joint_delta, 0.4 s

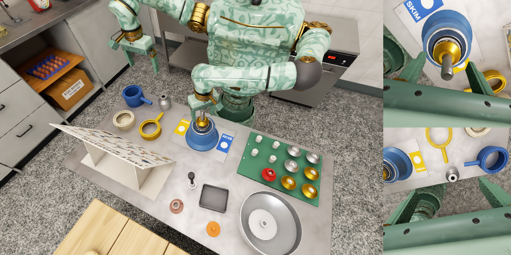R joints 154 60 -127 108 155 -115 79, 440 -332 324, -1 1 -100, 0 -100 -1, 110. L joints 111 1 -101 85 -108 96 -79, 465 -61 169, 0 0 -100, 74 -67 0, 73. Torso joints 263. Base. Camera 900 115 758, -50 -27 -82, -42 90 -4

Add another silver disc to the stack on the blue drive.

R500499500500500500500500 L577577525562541553456500
